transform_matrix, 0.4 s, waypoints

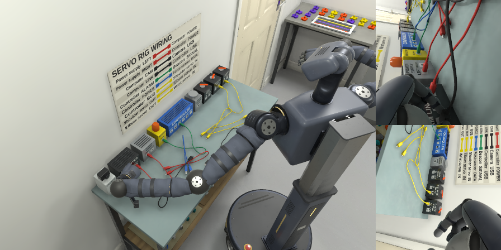R 498 -299 272, 66 -3 -75, 2 100 -2, 9, tips 15 30 124, 15 64 126, 6 43 74, -10 40 66, -21 38 59. L 238 766 45, 57 30 -77, -49 87 -2, 5, tips 16 -33 124, 17 -61 126, 7 -45 63, -10 -43 56, -22 -42 51. Base. Camera -537 738 1172, 65 -22 -73, -33 -95 0
right matrix: -0.750 0.025 0.661 0.498 0.008 1.000 -0.028 -0.299 -0.662 -0.016 -0.750 0.272; gripper: 0.009; thumb: 0.015 0.030 0.124; index: 0.015 0.064 0.126; middle: 0.006 0.043 0.074; ring: -0.010 0.040 0.066; little: -0.021 0.038 0.059
left matrix: -0.666 -0.487 0.566 0.238 -0.386 0.873 0.297 0.766 -0.639 -0.021 -0.769 0.045; gripper: 0.005; thumb: 0.016 -0.033 0.124; index: 0.017 -0.061 0.126; middle: 0.007 -0.045 0.063; ring: -0.010 -0.043 0.056; little: -0.022 -0.042 0.051
base: 0.000 0.000 0.000

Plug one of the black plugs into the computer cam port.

right thumb: 0.015 0.029 0.124; middle: 0.006 0.044 0.074
left matrix: -0.674 -0.477 0.564 0.228 -0.380 0.879 0.288 0.759 -0.633 -0.020 -0.774 0.059; gripper: 0.011; thumb: 0.016 -0.029 0.124; index: 0.015 -0.064 0.126; little: -0.021 -0.042 0.051
